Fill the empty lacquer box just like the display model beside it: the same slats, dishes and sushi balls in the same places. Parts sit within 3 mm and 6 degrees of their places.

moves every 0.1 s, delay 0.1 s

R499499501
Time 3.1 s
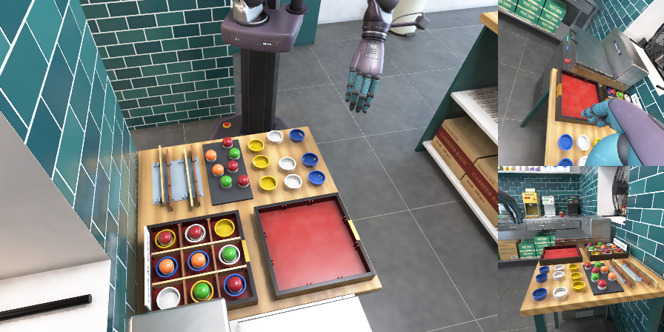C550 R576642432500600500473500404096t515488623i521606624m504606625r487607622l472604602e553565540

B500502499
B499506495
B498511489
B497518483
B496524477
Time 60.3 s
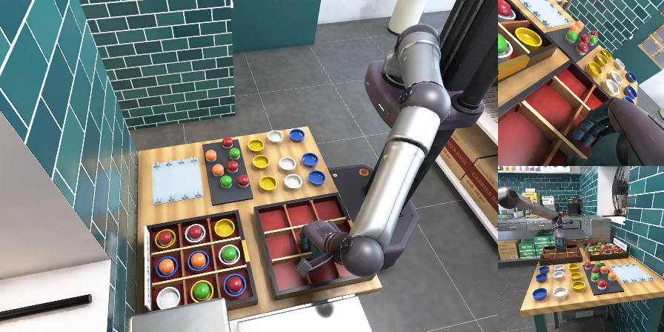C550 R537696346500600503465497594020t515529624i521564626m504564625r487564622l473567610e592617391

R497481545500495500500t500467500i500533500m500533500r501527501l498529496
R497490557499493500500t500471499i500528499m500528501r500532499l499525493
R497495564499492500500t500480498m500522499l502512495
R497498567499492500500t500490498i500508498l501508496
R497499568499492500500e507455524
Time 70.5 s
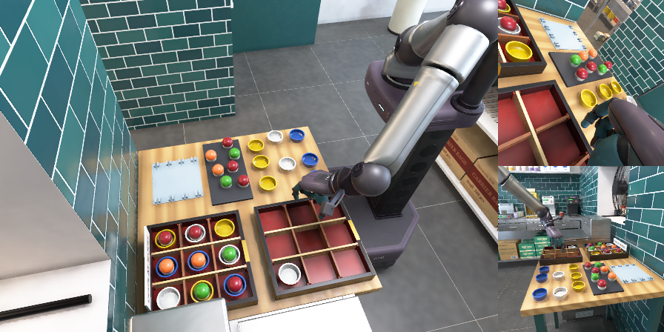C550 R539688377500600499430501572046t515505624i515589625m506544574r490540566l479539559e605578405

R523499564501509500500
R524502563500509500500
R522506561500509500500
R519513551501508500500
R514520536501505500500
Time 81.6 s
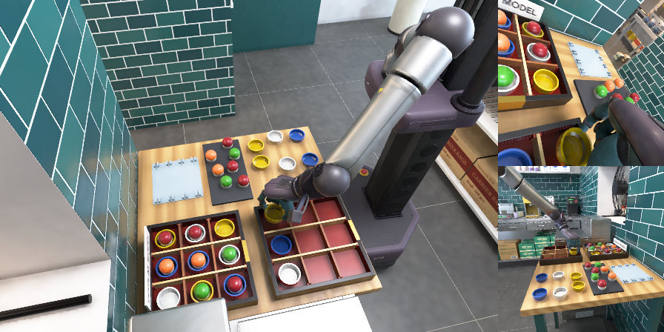C550 R516691371500600500416500555030t515516624i515578625m506545563r490542556l478541551e593584404

R500522500
R501518501
R501512501
R501507501t500509499i500491499
Rt500503500i500497500
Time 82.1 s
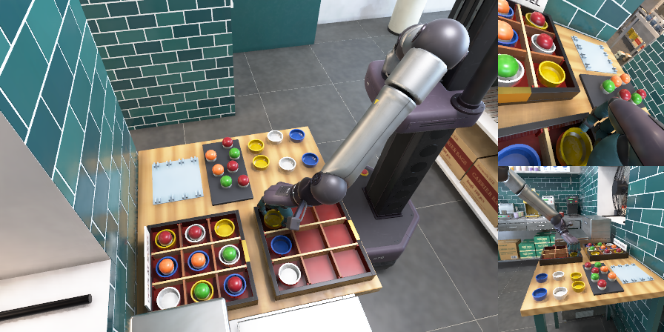C550 R516699371500600500416500555030t515516624i515578625m506545563r490542556l478541551e591588402

Rt500499500i500501500
Rt500497500i500503500
Rt500496500i500504500
hold
Rt500497500m500499503r500499502l500499501
Rm500499506r500499504l500499503
R501498501r501497505l501497504
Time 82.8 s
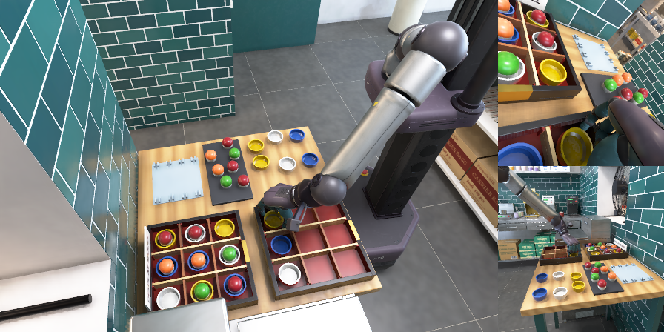C550 R516700371500600500416500555037t515512624i515583625m506545563r490542556l478541551e591589401

Rm500500506r500499506l501499505
Rm500500506
Rr500501503l500501503
Rr500500502l500500502
Rr500500502
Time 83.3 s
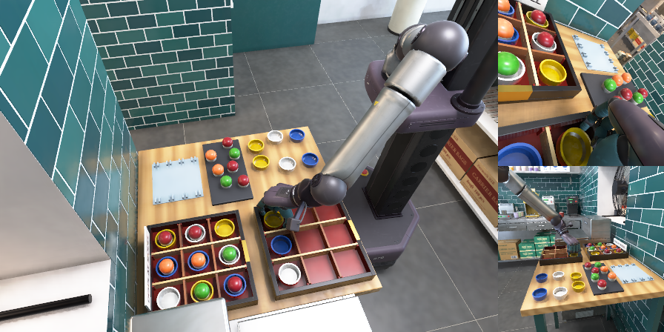C550 R516699371500600500416500555038t515511624i515583625m506544573r490540564l478539557e591589401

Rr500500502l501500501
R500491503
R500477506
R498467517500502500500t500494500i500506500
R497467534500505500500
R495477550500507500500
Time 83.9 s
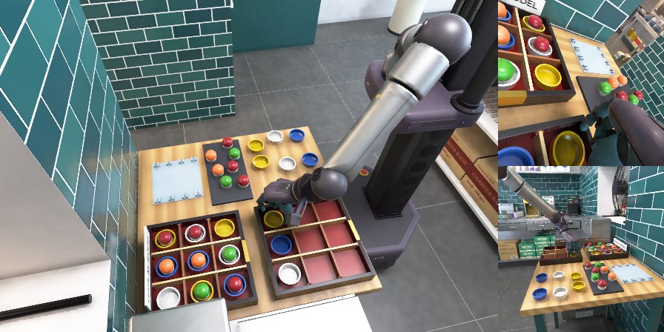C550 R515694372500600500417500555040t515509624i515584625m506544574r490540566l479539559e592585404

R493488560500508500500
R492495563500508500500
R492498564500509500500
R493499564500509500500
R493499565500509500500e490488517
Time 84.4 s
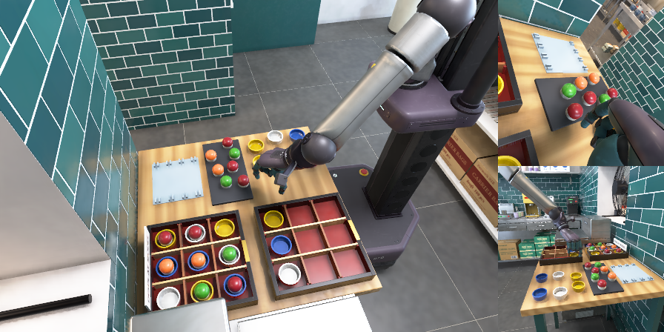C550 R512688395500600500423500564046t515505624i515589625m506544574r490540566l479539559e592575411

R494502563500508500500
R493506560500508500500
R495513550501507500500
R497520535
R499520520500503500500
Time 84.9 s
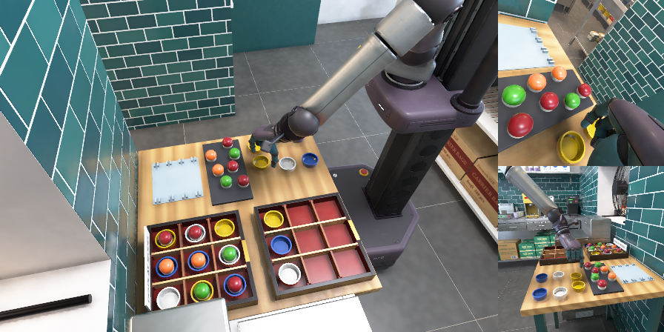C550 R509690421500600499431500573046t515505624i515589625m506544574r490540566l479539559e587572416

R500513509500501500500
hold
hold
hold
hold
R500506500
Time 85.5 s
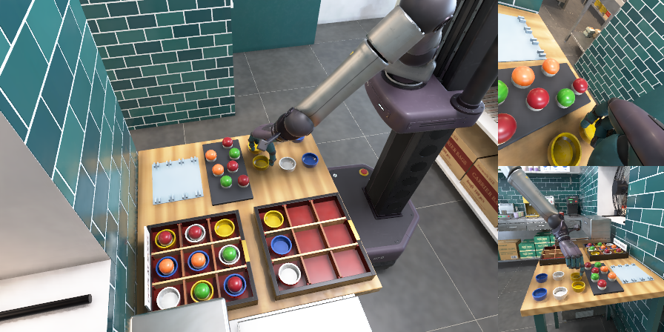C550 R508696426500600500433500574046t515505624i515589625m506544574r490540566l479539559e585575415

R500513500
R500518500
R500517501t500507500i500494500
R501512501t500513500i500488500
R501507501t500512500i500488500
